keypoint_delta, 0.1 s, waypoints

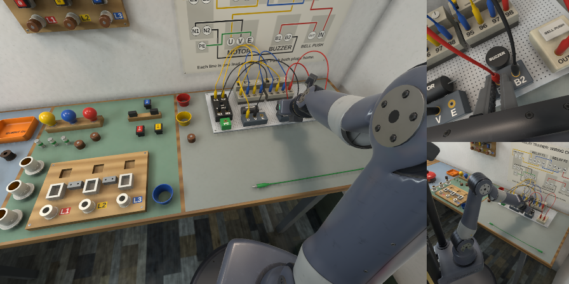R 267 491 531, 2 74 67, 100 0 -3, 10. Base. Head 20 52. Camera 546, 0 79 62, 100 0 0

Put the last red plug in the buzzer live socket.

R500498503509505493490506494 B500500500 E496500
